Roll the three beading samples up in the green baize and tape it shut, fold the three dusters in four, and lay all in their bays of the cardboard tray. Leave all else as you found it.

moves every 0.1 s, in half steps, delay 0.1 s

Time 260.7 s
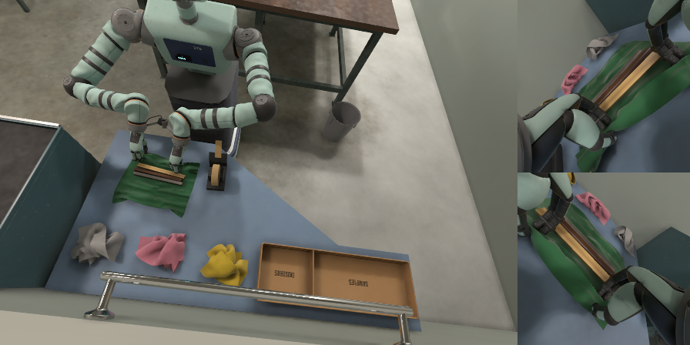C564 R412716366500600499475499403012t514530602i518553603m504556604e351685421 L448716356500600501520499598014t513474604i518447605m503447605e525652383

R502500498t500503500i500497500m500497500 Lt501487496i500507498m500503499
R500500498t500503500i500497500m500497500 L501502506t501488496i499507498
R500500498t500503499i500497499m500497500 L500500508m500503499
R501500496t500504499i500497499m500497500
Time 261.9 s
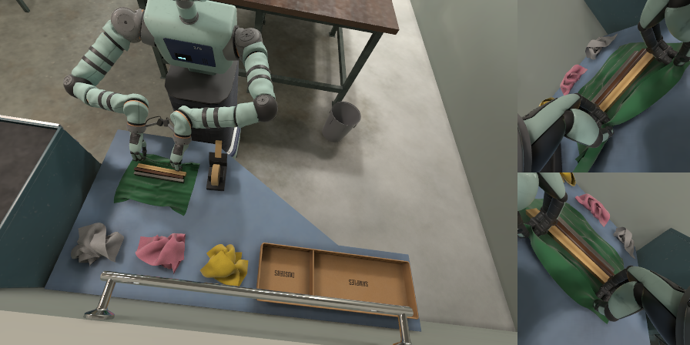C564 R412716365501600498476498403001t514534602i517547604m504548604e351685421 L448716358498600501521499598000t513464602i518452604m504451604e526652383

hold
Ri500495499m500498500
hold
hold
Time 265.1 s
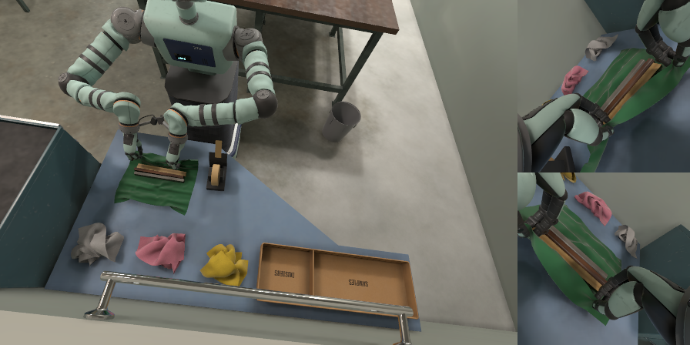C564 R411709362503599511476511404000t514534603i518546605m503547605e352679417 L447708355501600510522490597000t514463603i518452605m503454604e525647383

R500492492503502497500 L502496492502496500500
R497490485504502493500 L501492486507496504500
R494490480508500490500 L500488480511496507500
R497488479512500490500 L501486478513498505500
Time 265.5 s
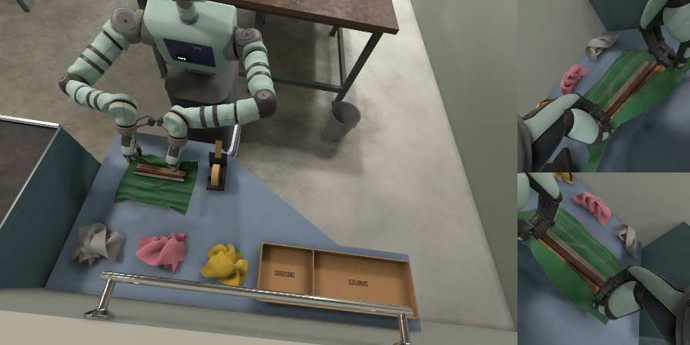C564 R411708360508599514476515404000t514534603i518546605m503547605e352678417 L447707353498599514520486597000t514463603i518452605m503454604e525647383

R497488477514502493500 L499488475516500500500
R497492475515500495500 L497492475517500498500
R497498475517500496500 L497498475517500496500
R497502475519500496500 L497504475519500496500
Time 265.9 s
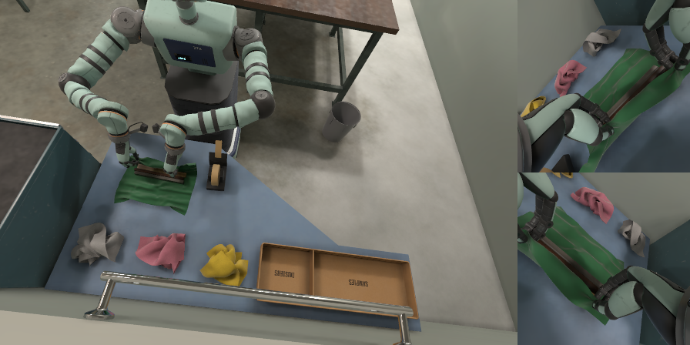C564 R410706354514596526477528407000t514534603i518546605m503547605e354676414 L446706347498596527520474594000t514463603i518452605m503454603e523647383

R497506477519500496500 L497506475519500496500
R497508477517500496500 L499508475517500496500
R497512479515500497500 L499510477515498497500
R500510484511500498500 L500510484511498498500
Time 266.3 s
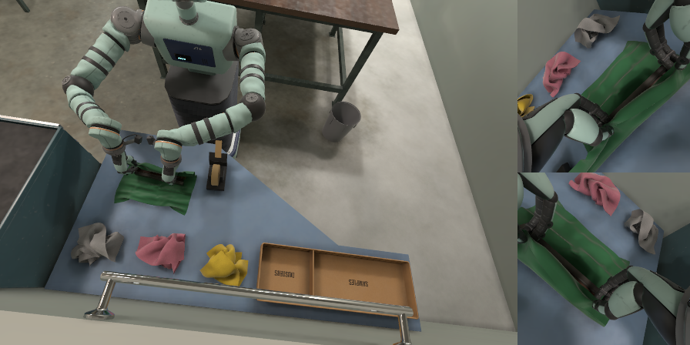C564 R409708349517590540479543412000t514534603i518546605m503547605e360674410 L446708342502591541518459589000t514464603i518452605m503454603e516650382

R500508490509500498500 L500508490509500498500
R499504496 L501504496
L500500500
R502496502
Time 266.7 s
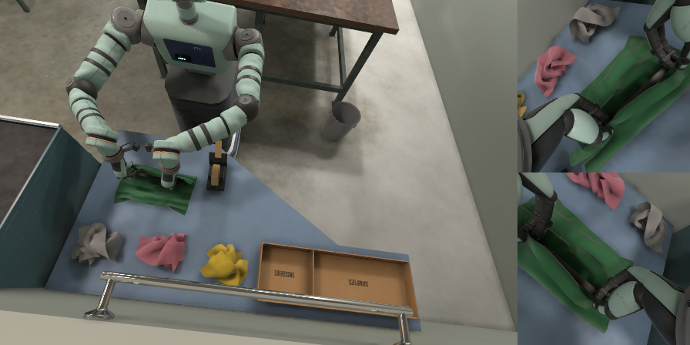C564 R409711346518588545479548415000t514534603i518546605m503547605e364674408 L445710339503588547518454587000t514464603i518452605m503454603e510652382

hold
hold
hold
hold
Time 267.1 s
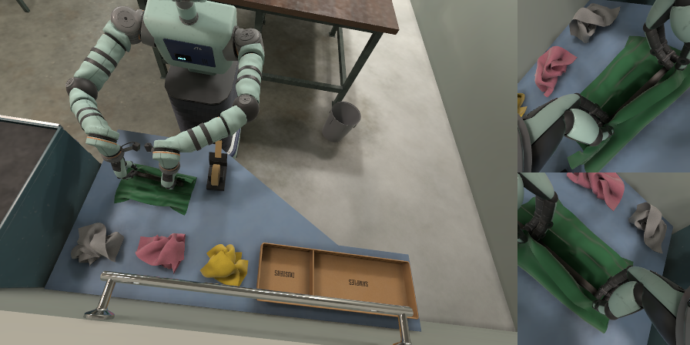C564 R409711346518588545479548415000t514534603i518546605m503547605e364674408 L445710339503589546518454587000t514464603i518452605m503454603e510652382

R500496500498500502500t500510497 L500498500498500502500
R500498498493500503500t500504498i499497499m501499499 L500498498494500501500t500498499i499504499m500498501
R499498496489500504500t499497500i500503500m500504500 L501498496489500502500t499506501i499499500m500495501
R499498494487500503500t499494501i500504501 L499498496487502501500t499509502i500497501m500495502
R499498496487500503500t499489501i500510501m500508501 L501498496485502501500t499513502i500492501m500493501
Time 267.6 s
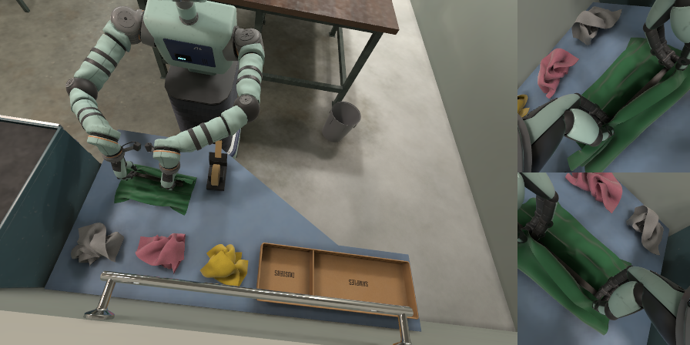C564 R409711345516590540478543412001t513533603i518546604m504548605e363675408 L445710338502591542518458589000t513465603i518452605m503452604e511652382

R498498498487500503500t500494501i500508501m500504501 L501498496485500503500t500507501i500496501m500497501
R500498498485498505500t500493500i500514501m500506500 L500500498485500503500t500507500i500491500m500492500
R500498500485498505500t500498500i500510501m500502500 L500500500485500503500t500501500i500495500m500496501
R500498502487500503500t500494500i500513500m500506500 L500498502485500503500t500506500i500489500m500490501
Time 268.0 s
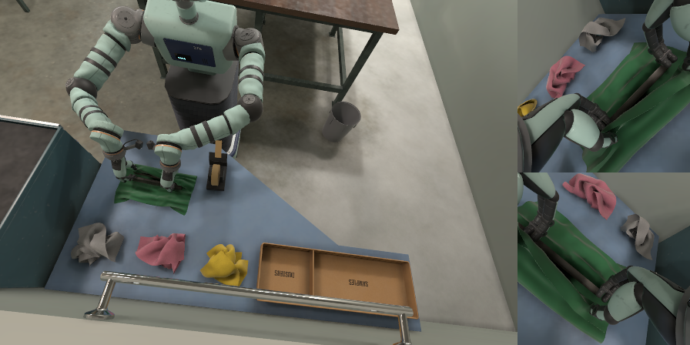C564 R408711344513594530478533408017t513525604i518553605m503554605e362676410 L445710337501595532519469593015t513476605i518447605m503448604e514652382

R499496504487500503500t500497500i500508500m500503500 L502496502487500501500t500502500i500494500m500493501
R501492504487500503500t500494500i500507500m500506500 L501494504489500502500t500507500i500490500m500489500
R501492504489500504500t500496500i500500501m500503500 L501492504487500503500t500502500i500495500m500493500
R501492504489500504500t500494500i500501500m500506500 L501492504487500503500t500507500i500496500m500492500
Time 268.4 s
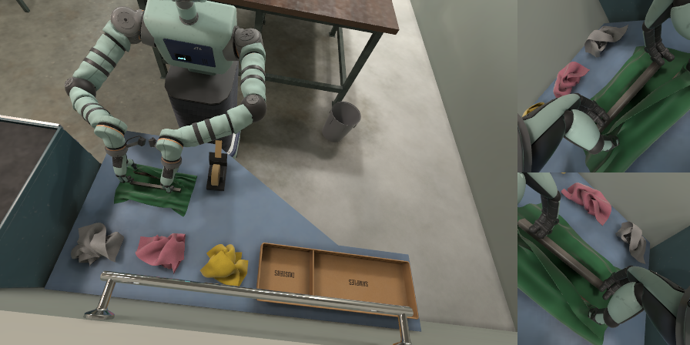C564 R408711344511597520477522405030t513520604i518565605m503560605e359678411 L445710336499598522520479596029t512480605i518438605m503439605e517651382

R501490504487500501500t500496500i500498500m500503500e496514507 L501492506487500503500t500504500i500501500m500499500
R501492506487500501500t500494500i500502500m500505500 L501492506487500501500t500507500i500498500m500498500e508494502
R500496508489500504500t500497500i500501500m500502500 L501494506489500502500t500503500i500499500m500501500
R502496511489500504500t500494500i500505500m500505500 L500496510491500502500t500506500i500495500m500497500
